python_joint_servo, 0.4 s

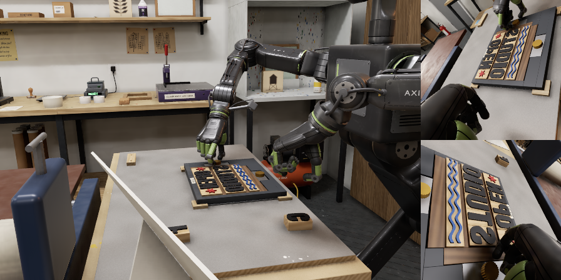R joints 106 47 -124 112 83 -28 14, 454 -117 32, 0 0 -100, 57 82 0, 21, tips 16 22 107, 17 72 108, 6 43 74, -10 40 66, -21 39 59. L joints 122 84 -123 134 88 -50 5, 358 241 106, 0 0 -100, -71 71 0, 21, tips 16 -22 107, 17 -71 108, 6 -44 74, -10 -40 66, -21 -39 59. Torso joints 383. Base. Camera 657 906 386, -17 -95 -26, -98 18 -2
right.servo_j([1.843, 0.812, -2.171, 1.963, 1.444, -0.495, 0.237])
right.gripper.move(0.021)
right.move_thumb(0.016, 0.022, 0.107)
right.move_index(0.017, 0.072, 0.108)
right.move_middle(0.006, 0.043, 0.074)
right.move_ring(-0.010, 0.040, 0.066)
right.move_little(-0.021, 0.039, 0.059)
left.servo_j([2.130, 1.466, -2.153, 2.342, 1.539, -0.870, 0.092])
left.gripper.move(0.021)
left.move_thumb(0.016, -0.022, 0.107)
left.move_index(0.017, -0.071, 0.108)
left.move_middle(0.006, -0.044, 0.074)
left.move_ring(-0.010, -0.040, 0.066)
left.move_little(-0.021, -0.039, 0.059)
torso.move(0.383)
base.move(0.000, 0.000, 0.000)

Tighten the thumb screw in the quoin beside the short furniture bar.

right.servo_j([1.705, 0.808, -1.989, 1.780, 2.015, -0.680, -0.698])
right.move_thumb(0.016, 0.021, 0.107)
right.move_index(0.017, 0.071, 0.108)
left.servo_j([2.131, 1.467, -2.152, 2.342, 1.541, -0.871, 0.091])
left.move_middle(0.006, -0.044, 0.073)
left.move_ring(-0.010, -0.040, 0.065)
